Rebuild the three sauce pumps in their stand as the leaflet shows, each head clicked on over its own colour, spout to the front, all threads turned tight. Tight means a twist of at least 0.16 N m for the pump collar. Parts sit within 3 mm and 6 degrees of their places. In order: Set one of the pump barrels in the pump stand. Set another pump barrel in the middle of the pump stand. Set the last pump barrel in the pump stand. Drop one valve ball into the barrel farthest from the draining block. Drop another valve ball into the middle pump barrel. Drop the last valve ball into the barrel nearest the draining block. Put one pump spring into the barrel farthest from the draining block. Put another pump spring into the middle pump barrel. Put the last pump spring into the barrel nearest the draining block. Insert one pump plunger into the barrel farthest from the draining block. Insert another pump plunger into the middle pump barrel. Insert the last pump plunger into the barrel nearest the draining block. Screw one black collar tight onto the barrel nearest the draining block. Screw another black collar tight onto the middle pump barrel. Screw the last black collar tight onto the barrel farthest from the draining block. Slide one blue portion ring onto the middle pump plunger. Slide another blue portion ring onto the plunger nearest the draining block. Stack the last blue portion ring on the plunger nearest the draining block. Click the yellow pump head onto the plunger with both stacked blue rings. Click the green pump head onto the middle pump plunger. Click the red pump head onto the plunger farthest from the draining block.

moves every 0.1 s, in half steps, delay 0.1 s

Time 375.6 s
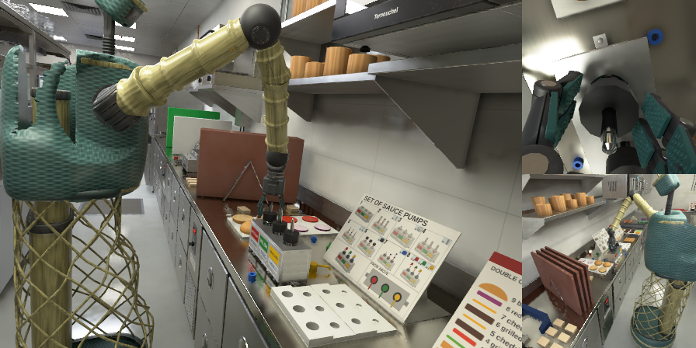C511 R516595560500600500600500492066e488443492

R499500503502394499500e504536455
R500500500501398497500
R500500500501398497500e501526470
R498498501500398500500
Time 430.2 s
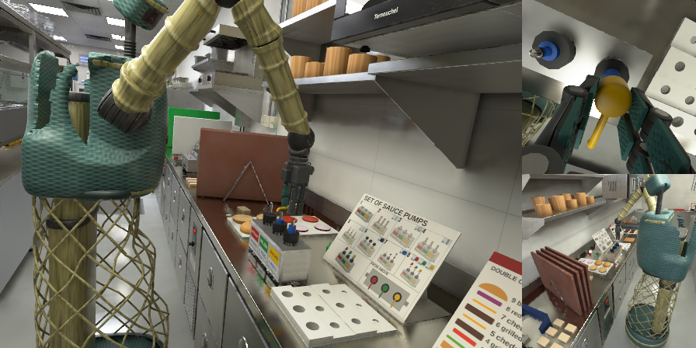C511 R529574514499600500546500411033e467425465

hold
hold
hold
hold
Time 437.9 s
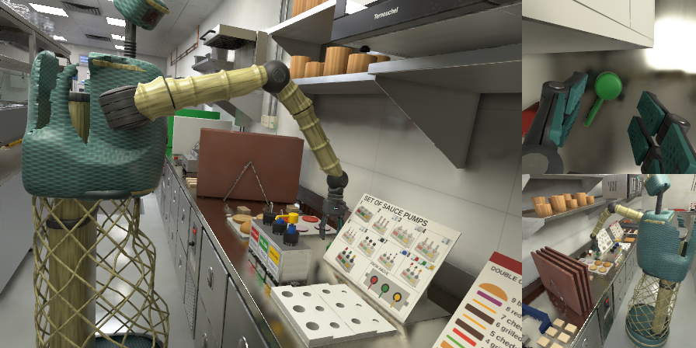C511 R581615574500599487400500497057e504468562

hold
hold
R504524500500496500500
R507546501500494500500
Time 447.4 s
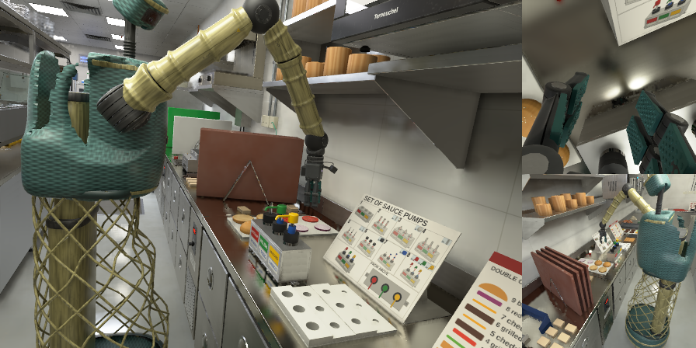C511 R557578563506600497461500408054e488428524

R583524561503588503500e535562585
R582528559505586502500e536570574
R583544551504584500500e536580567
R581558541504582500500
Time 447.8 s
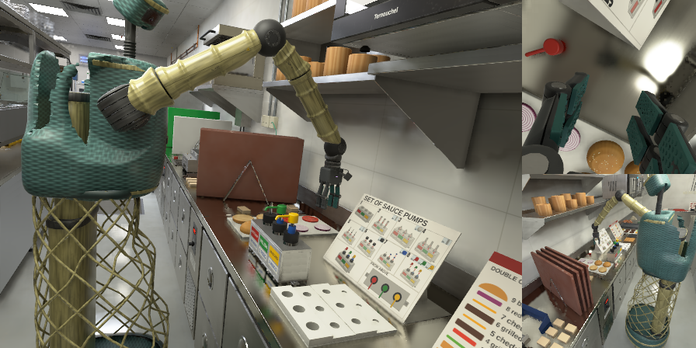C511 R575583577500600498413499450054e496442543

R576570534504576498500
R572574529501570497500
R566582525499566498500
R558584520499558498500
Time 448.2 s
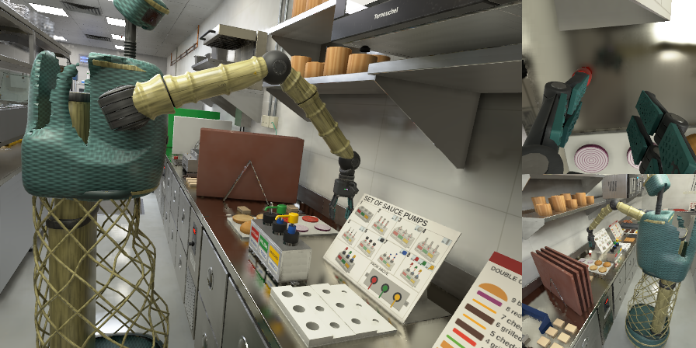C511 R592597585499600500400499507054e504464556

R541580511499544498500
R526566505500530496500
R512536497500514496500
R503510497
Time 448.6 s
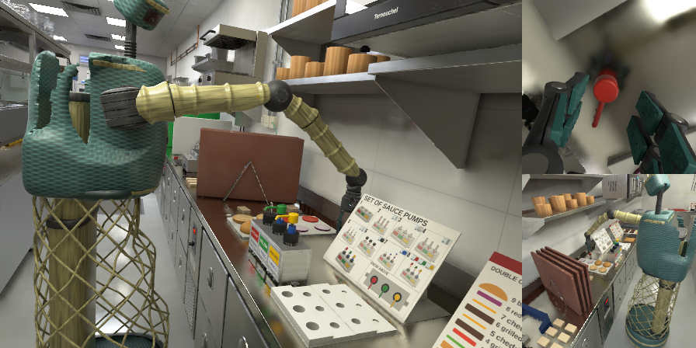C511 R601614589499600500409499541054e508486563

hold
hold
hold
hold
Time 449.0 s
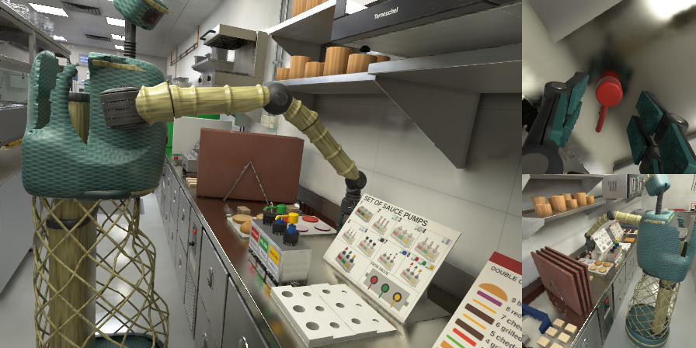C511 R601615589500600500409500542054e508487563

R501498497
hold
hold
hold
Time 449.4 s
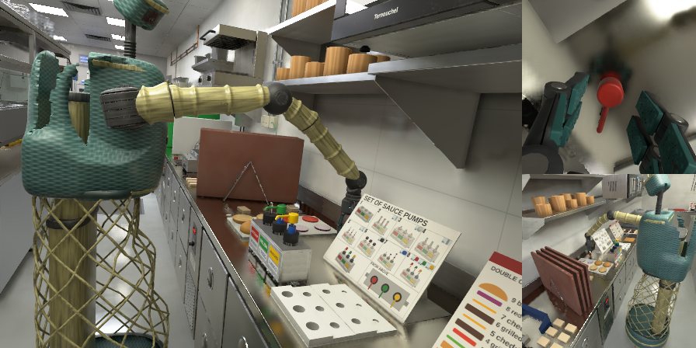C511 R602615589500600500409500542054e508487563

R498524501
R496548502500498500500
R496556502e510546494
R500546500
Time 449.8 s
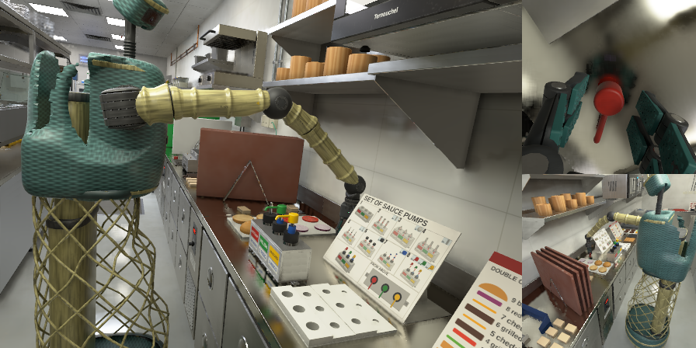C511 R601622589500600500409500541054e509491563

R499526498
hold
hold
hold
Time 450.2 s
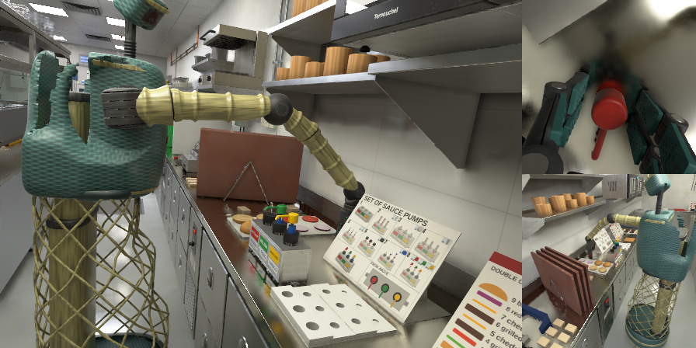C511 R601627589500600500409500541054e510496562

hold
hold
hold
hold
R499500503
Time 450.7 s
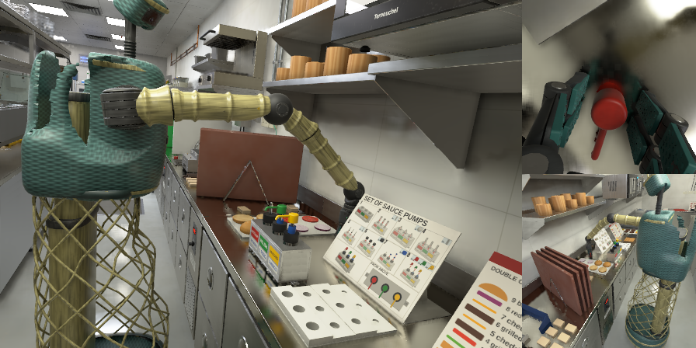C511 R601627589500600500409500541054e510496562

hold
R500500500
hold
hold
R500500500500498500500
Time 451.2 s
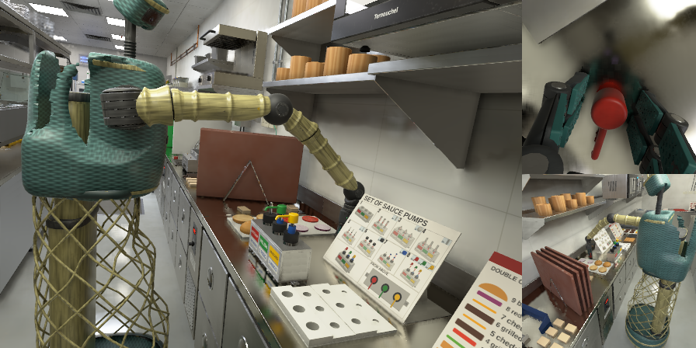C511 R601627589500600500409500541054e510496563

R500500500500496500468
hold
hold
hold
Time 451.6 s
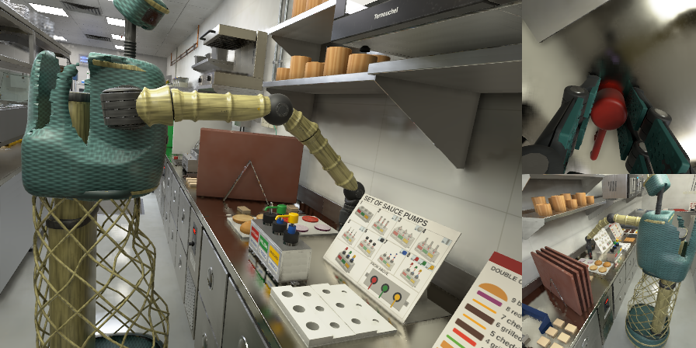C511 R602627589500600500408500539031e510496562

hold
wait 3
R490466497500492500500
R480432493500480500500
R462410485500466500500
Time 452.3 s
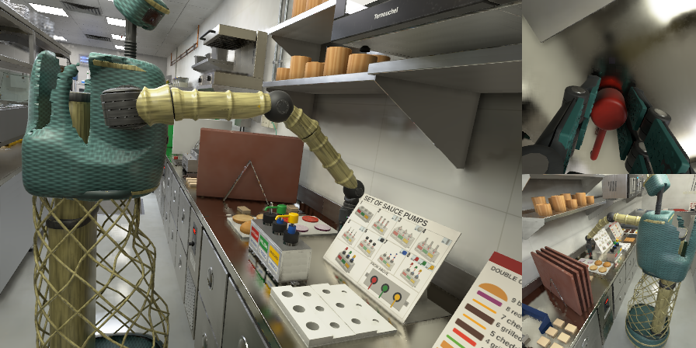C511 R601623589500600500407500535031e510493562

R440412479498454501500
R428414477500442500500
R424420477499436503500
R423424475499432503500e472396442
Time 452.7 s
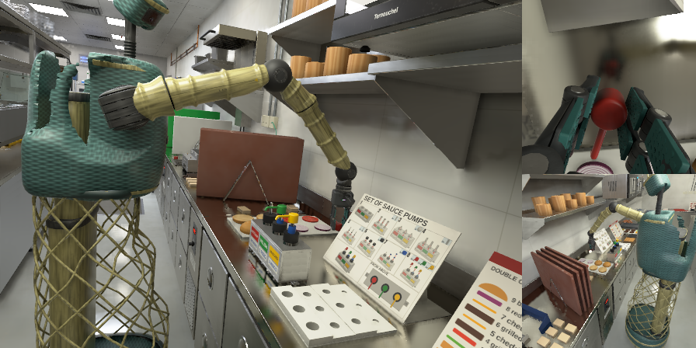C511 R588604584501600500400501499031e505467557

R420424478499426503500
R419424481501422502500
R418426484501420502500
R413432481499420503500
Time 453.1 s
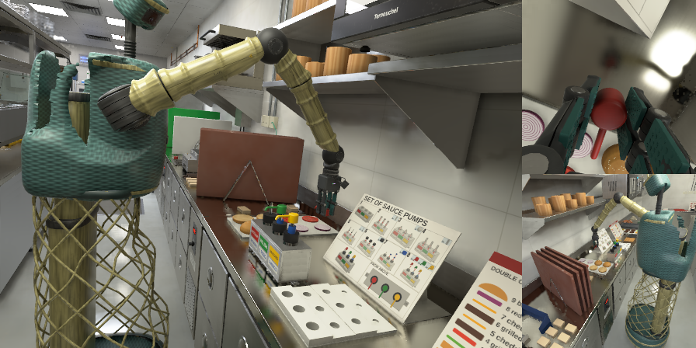C511 R570588579501600501415501447031e498445545

R409440477499418503500e461430425
R407448473499420503500e463438418
R405454467500422500500e461444419
R400460465500424500500e457448420
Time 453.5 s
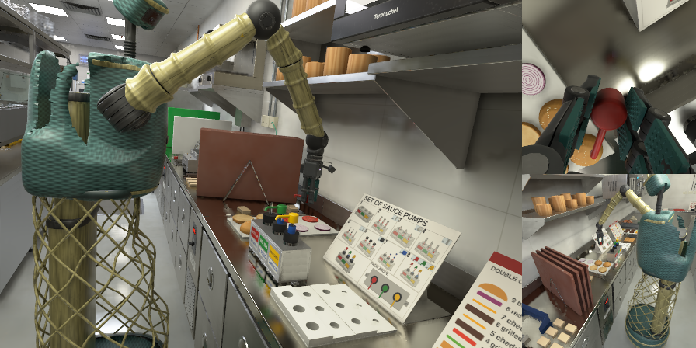C511 R551576574501600500461500408031e489429530

R399466463499428503500
R401472463499434503500
R402480460499442503500
R406496460501450502500e467476446
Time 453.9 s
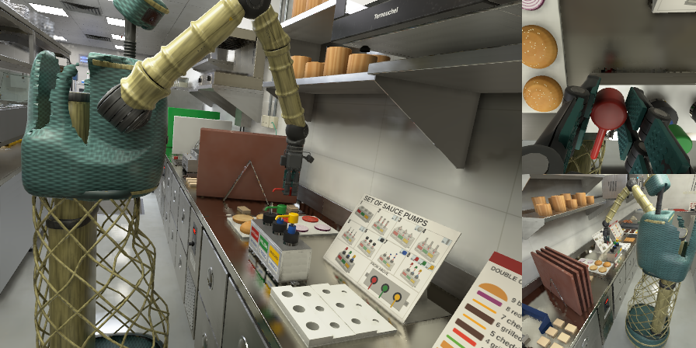C511 R529570565501600500511500401031e480418514

R417510467500462500500e480488461
R449524482498476501500e499500487
R483528494499490503500e512510508
R498520501e512510508
